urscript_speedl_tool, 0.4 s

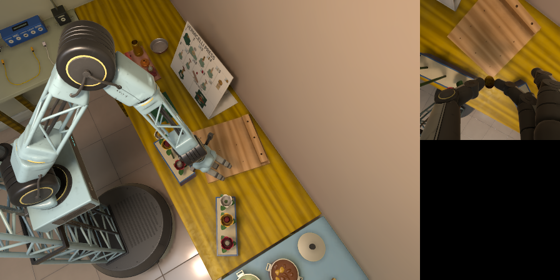R -65 1179 399, 13 97 18, 85 -2 -52, 19, tips 0 -23 175, 30 95 177, 0 19 177, -30 95 177. Base. Camera 1401, -4 92 39, 100 4 0

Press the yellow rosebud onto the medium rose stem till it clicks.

speedl(in_tool([-0.111, 0.185, -0.099, 0.04, 0.00, -0.28]), a=5)
rq_move(249)
set_thumb([0.000, 0.000, 0.000])
set_index([0.000, 0.000, 0.000])
set_middle([0.000, 0.000, 0.000])
set_ring([0.000, 0.000, 0.000])
set_base([0.000, 0.000, 0.000])
